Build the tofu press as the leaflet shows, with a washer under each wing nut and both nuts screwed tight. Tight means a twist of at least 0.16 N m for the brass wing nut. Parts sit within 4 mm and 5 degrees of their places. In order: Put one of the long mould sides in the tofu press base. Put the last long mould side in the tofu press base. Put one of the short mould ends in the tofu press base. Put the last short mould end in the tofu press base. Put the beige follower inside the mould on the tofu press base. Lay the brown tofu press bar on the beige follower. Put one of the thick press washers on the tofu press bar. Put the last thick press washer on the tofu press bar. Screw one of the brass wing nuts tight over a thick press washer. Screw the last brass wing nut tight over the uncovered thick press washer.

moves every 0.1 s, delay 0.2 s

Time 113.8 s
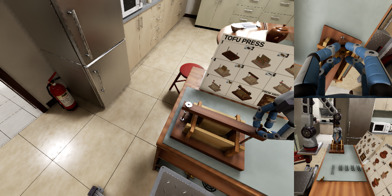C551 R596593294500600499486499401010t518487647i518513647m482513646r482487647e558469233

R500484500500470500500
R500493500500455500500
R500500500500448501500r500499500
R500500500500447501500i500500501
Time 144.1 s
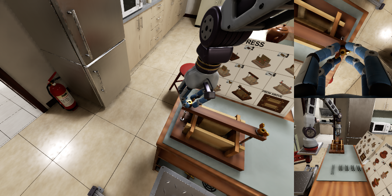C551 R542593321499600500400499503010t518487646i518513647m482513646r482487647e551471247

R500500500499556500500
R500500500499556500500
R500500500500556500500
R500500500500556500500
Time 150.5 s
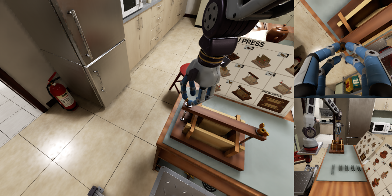C551 R542587321500600500554500416010t518487646i518513647m482513646r482487647e552470244

R500500500500447500500
R500500500500447500500
R500500500500447500500
R500500500500447500500
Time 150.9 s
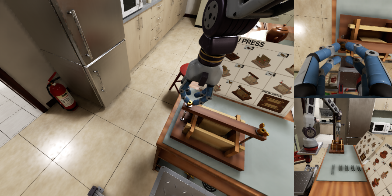C551 R542587321500600500599500483010t518487646i518513647m482513646r482487646e552470244

R500500500500447500500
R500500500500447500500
R500500500500447500500
R500500500500447500500
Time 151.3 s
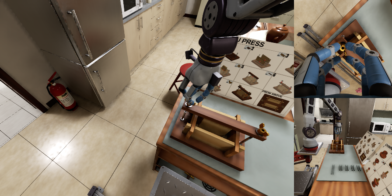C551 R542587321500600500588500548010t518487646i518513647m482513646r482487646e552470244

R500500500500447500500
R500500500500447500500
R500500500500447500500
R500502500500449500500
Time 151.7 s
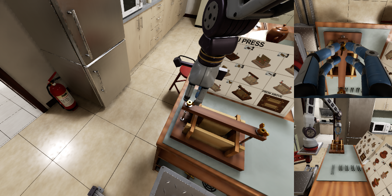C551 R542587321500600501531499595010t518487646i518513647m482513646r482487646e552470244

R500511500500460500500
R500519500500473500500
R500515500500486500500
hold
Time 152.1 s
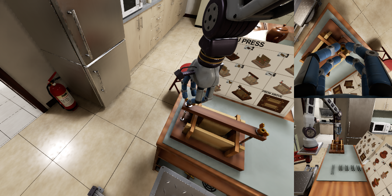C551 R542589321500600501464499593010t518487646i518513647m482513646r482487646e552470245

R500500500
hold
R500500500500504500500
R500500500500523500500
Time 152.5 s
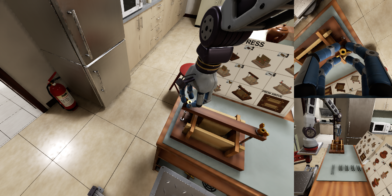C551 R542592321500600501453499588010t518487646i518513647m482513646r482487646e551471247

R500500500500544500500
R500500500500555500500
R500501500500558500500
R500501500500558500500r500500501
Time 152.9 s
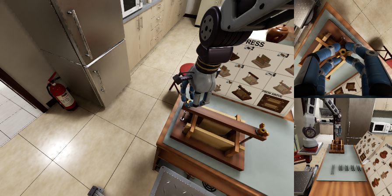C551 R542592321500600501482499598010t518487646i518513647m482513646r482487646e551471247

R500500500500558500500
R500500500500558500500
R500500500500559500500r500501500
R500500500500559500500i500499500
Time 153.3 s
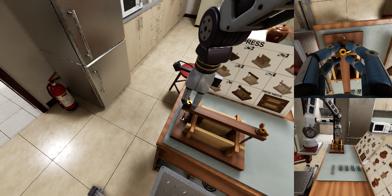C551 R542592321500600500568499574010t518487646i518513647m482513646r482487647e551471247

R500500500500558500500
R500501500501558500500
R500500500501558500500
R500500500500558500500i500501500
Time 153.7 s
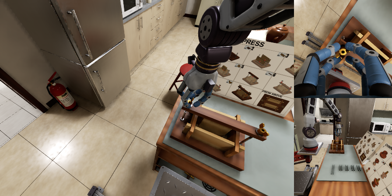C551 R542593321500600500599500510009t518487646i518513647m482513646r482487647e551471248

R500500500500558500500
R500500500500559500500
R500498500500553500500r500500499
R500490500500527500500
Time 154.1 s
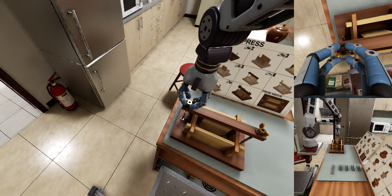C551 R542593321500600500575500434010t518487646i518513647m482513646r482487647e551471248

R500481501500497500500
R500484501500470500500
R500494501500455500500
R500500499500448500500
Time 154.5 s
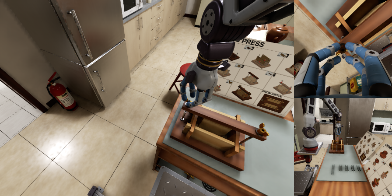C551 R542589321500600500543500410010t518487646i518513647m482513646r482487646e551470245

R500500499500447500500
R500500500500447500500
R500500501500447500500
R500500500500447500500
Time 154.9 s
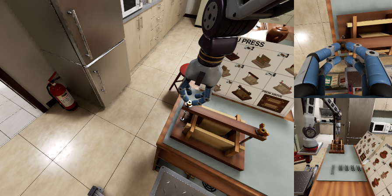C551 R542587321500600500590500457010t518487646i518513647m482513646r482487646e552470244

R500500500500447500500
R500500500500447500500
R500500500500447500500
R500500500500447500500
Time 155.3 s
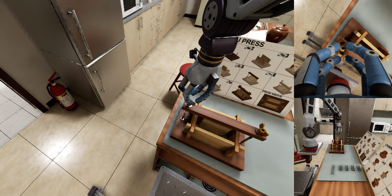C551 R542587321500600501595500531010t518487646i518513647m482513646r482487646e552470244

R500500500500447500500
R500500500500447500500
R500500500500447500500
R500500500500447500500
